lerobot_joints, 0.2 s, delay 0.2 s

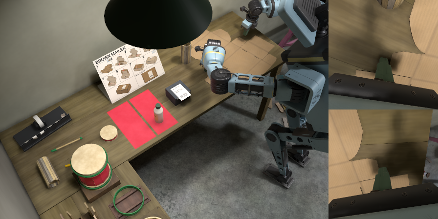R joints 112 32 -81 85 72 -86 53, 618 -182 42, 14 0 -99, -1 -100 0, 0. L joints 119 34 -97 85 79 -74 53, 618 197 13, 14 0 -99, 0 -100 0, 0. Torso joints 258. Base. Camera -199 1354 1531, 42 -41 -81, -73 -69 -3
{"right_j1.pos": 112.1, "right_j2.pos": 32.4, "right_j3.pos": -80.9, "right_j4.pos": 85.4, "right_j5.pos": 71.9, "right_j6.pos": -85.8, "right_j7.pos": 52.5, "right_grip.pos": 0, "left_j1.pos": 119.1, "left_j2.pos": 34.1, "left_j3.pos": -96.6, "left_j4.pos": 84.7, "left_j5.pos": 78.7, "left_j6.pos": -74.0, "left_j7.pos": 53.0, "left_grip.pos": 0, "t1.pos": 258.2, "forward.pos": 0.0, "left.pos": 0.0, "turn_left.pos": 0.0}

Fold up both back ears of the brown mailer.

{"right_j1.pos": 110.5, "right_j2.pos": 31.9, "right_j3.pos": -82.9, "right_j4.pos": 83.8, "right_j5.pos": 70.9, "right_j6.pos": -82.8, "right_j7.pos": 52.2, "right_grip.pos": 0, "left_j1.pos": 118.2, "left_j2.pos": 33.7, "left_j3.pos": -97.0, "left_j4.pos": 83.8, "left_j5.pos": 78.2, "left_j6.pos": -73.0, "left_j7.pos": 52.7, "left_grip.pos": 0, "t1.pos": 258.1, "forward.pos": 0.0, "left.pos": 0.2, "turn_left.pos": 0.0}
